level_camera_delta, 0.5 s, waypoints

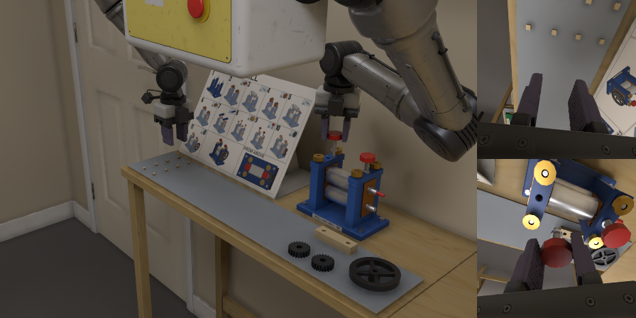R 223 448 1175, 0 100 -1, 96 0 -29, 34. L -170 550 1401, 0 100 0, 75 0 66, 34. Base. Camera 668, 0 40 92, 100 -1 0

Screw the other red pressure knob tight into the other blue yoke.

R494516546500500500466 L499500500500501500500 B500500500
